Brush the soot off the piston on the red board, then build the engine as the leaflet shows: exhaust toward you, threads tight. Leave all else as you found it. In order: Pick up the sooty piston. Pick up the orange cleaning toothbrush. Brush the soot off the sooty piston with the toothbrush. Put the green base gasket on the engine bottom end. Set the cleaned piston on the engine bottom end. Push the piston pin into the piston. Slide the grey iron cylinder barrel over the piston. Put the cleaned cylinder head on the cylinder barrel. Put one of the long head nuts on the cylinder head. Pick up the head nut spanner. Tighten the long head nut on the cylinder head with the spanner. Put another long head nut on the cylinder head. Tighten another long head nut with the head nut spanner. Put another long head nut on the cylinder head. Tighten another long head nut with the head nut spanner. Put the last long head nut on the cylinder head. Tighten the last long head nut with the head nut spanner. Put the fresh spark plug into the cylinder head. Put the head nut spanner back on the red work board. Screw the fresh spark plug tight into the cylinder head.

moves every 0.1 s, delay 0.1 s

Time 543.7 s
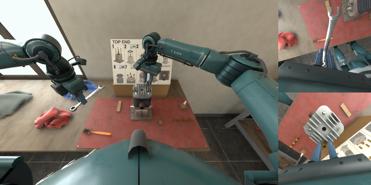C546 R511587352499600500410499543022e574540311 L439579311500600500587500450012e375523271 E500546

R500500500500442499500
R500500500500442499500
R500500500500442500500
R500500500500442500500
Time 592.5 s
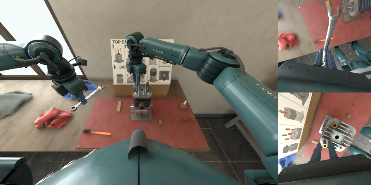C546 R494587352501600499568499427022e558538313 L439580311499600500586501449012e375525272 E500546

R500500500500442500500
R500500500500443500500
R500500500500449500500
R500500500500458500500
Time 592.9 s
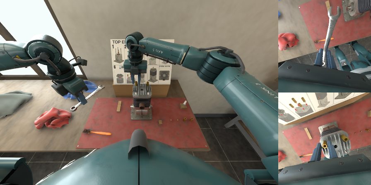C546 R494587352501600500600499501022e558537313 L439580311499600500586501449012e375525272 E500546

R500500500500475500500
R500500500500491500478
hold
R500500500500500500500
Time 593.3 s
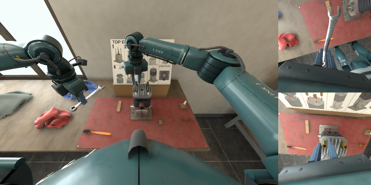C546 R495587352501600500595499531018e558537313 L439580311499600500586501449012e375525272 E500546

hold
R500500500500503500500
R500500500500517500500
R500500500500533500500
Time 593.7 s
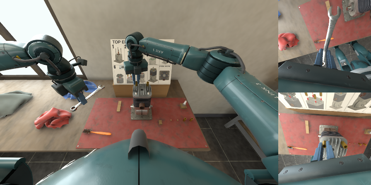C546 R495587352501600500596499527012e558537313 L439580311499600500586501449012e375525272 E500546

R500500500500547500500
R500500500500555500500
R500500500500559500500
R499500500500559500500
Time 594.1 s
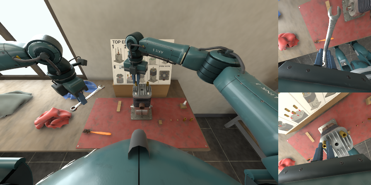C546 R495587352501600499591499459012e558537313 L439580311499600500586501449012e375525272 E500546

R499500500500559500500
R499500500500560500500
R499500500500559501500
R499500500500559501500e501505501
